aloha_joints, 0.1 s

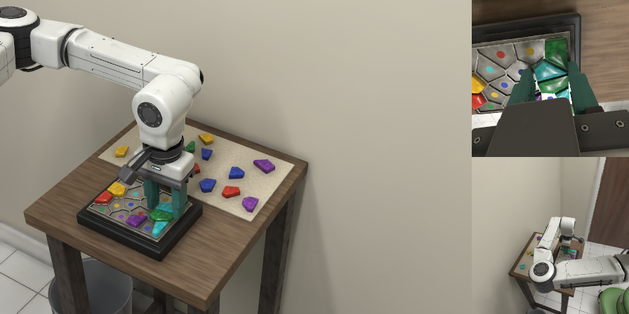R joints -6 84 95 116 -82 -88 -91, 561 -298 55, 1 0 -100, -34 -94 0, 44. Torso joints 395. Base. Camera -245 -476 836, 78 5 -63, 10 -99 4
[-0.101, 1.471, 1.657, 2.027, -1.436, -1.538, -1.584, 0.47, 0.395, 0.000, 0.000, 0.000]

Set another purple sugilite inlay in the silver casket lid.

[-0.097, 1.487, 1.632, 2.024, -1.461, -1.554, -1.573, 0.55, 0.395, 0.000, 0.000, 0.000]
